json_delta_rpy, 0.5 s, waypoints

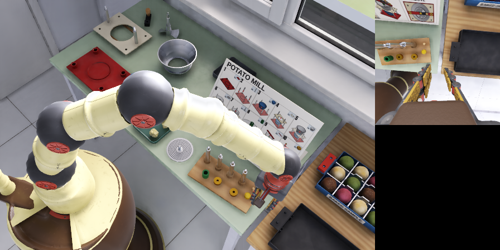R 207 -592 165, 0 1 -100, -30 -95 -1, 36. Base. Camera -244 -492 1254, 50 17 -85, 33 -94 0

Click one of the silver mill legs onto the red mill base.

{"arm": {"position": {"x": 0.3, "y": 0.5, "z": 0.1}}, "base": {"forward": 82.5, "left": 122.6, "turn_left": 0.0}}
